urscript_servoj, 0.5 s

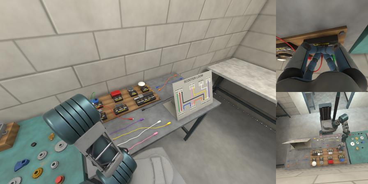R joints -66 40 15 134 27 1 -9, 543 190 905, 59 -21 -78, 74 52 42, 8, tips 0 -10 153, 7 0 152, 0 17 156, -17 0 156. Torso joints 576. Base. Head -28 42. Camera 14 124 1554, 65 -34 -67, -46 -89 0
servoj([-1.1588, 0.6961, 0.2688, 2.3406, 0.4693, 0.0226, -0.1651])
rq_move(243)
set_thumb([0.000, -0.010, 0.153])
set_index([0.007, 0.000, 0.152])
set_middle([0.000, 0.017, 0.156])
set_ring([-0.017, 0.000, 0.156])
set_torso([0.576])
set_base([0.000, 0.000, 0.0000])
set_head([-0.4831, 0.7399])

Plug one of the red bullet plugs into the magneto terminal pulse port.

servoj([-1.1408, 0.6904, 0.2982, 2.3343, 0.4472, 0.0189, -0.1732])
rq_move(209)
set_thumb([0.000, -0.025, 0.157])
set_index([0.025, 0.000, 0.157])
set_middle([0.000, 0.026, 0.157])
set_ring([-0.026, 0.000, 0.157])
set_base([0.000, 0.000, 0.0002])
